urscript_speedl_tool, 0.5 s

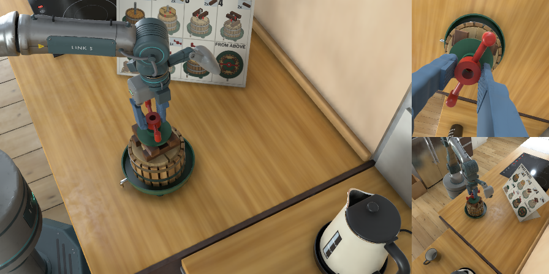R -109 939 731, -1 100 1, 87 0 50, 36. Base. Camera 1166, 1 81 58, 100 -1 0

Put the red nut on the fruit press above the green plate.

speedl(in_tool([-0.027, -0.012, 0.001, 0.00, 0.00, 1.72]), a=5)
rq_move(180)
set_base([0.000, 0.000, 0.000])
